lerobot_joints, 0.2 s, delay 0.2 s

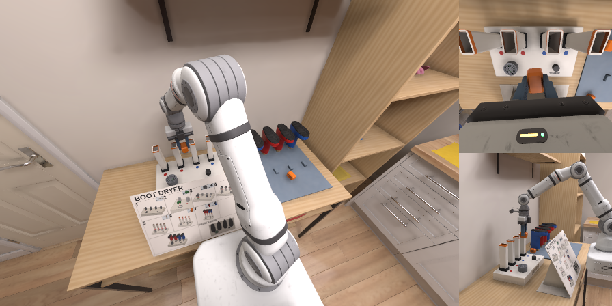R joints -19 29 96 0 55 14, 580 181 260, 0 0 -100, 9 -100 0, 29. Torso joints 581. Base. Head -17 47. Camera 0 127 792, 65 -20 -73, -29 -96 0
{"j1.pos": -19.1, "j2.pos": 28.8, "j3.pos": 96.0, "j4.pos": 0.2, "j5.pos": 55.3, "j6.pos": 13.9, "grip.pos": 26, "t1.pos": 581.4, "forward.pos": 0.0, "left.pos": 0.0, "turn_left.pos": 0.0, "pan.pos": -17.0, "tilt.pos": 47.1}

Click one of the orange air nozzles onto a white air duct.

{"j1.pos": -25.9, "j2.pos": 37.4, "j3.pos": 77.6, "j4.pos": 0.0, "j5.pos": 64.6, "j6.pos": 23.7, "grip.pos": 14, "t1.pos": 581.4, "forward.pos": 0.2, "left.pos": 0.0, "turn_left.pos": 0.0, "pan.pos": -17.0, "tilt.pos": 47.1}
